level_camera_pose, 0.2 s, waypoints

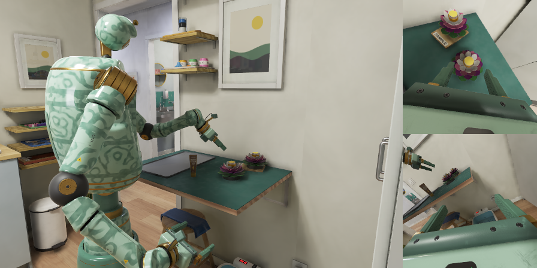R -16 482 770, 60 7 79, 74 32 -59, 110. L 99 301 1286, 66 73 18, 25 1 -97, 70. Base. Camera 474, 0 18 98, 100 0 0
R496621442560507579574532441110 L525575572566573518525501403070 B500500500

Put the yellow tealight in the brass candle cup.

done
